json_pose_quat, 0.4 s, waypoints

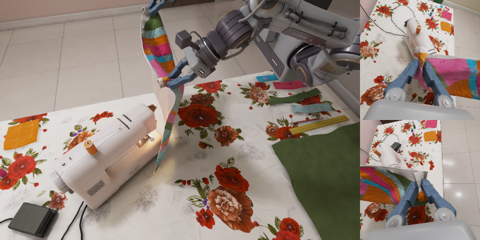R 521 -80 480, 73 22 -65, 29 -96 -1, 3. L 511 282 479, 76 2 -65, 2 -100 0, 3. Base. Camera 566 673 841, -11 -60 -80, -98 19 -1
{"right": {"position": [0.521, -0.080, 0.480], "rotation": [0.065, -0.898, -0.131, -0.415], "gripper": 0.003}, "left": {"position": [0.511, 0.282, 0.479], "rotation": [0.004, -0.908, -0.011, -0.419], "gripper": 0.003}, "base": [0.000, 0.000, 0.000]}

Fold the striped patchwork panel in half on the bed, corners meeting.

{"right": {"position": [0.504, -0.080, 0.501], "rotation": [0.061, -0.902, -0.131, -0.407], "gripper": 0.000}, "left": {"position": [0.494, 0.281, 0.501], "rotation": [0.003, -0.912, -0.012, -0.410], "gripper": 0.005}}
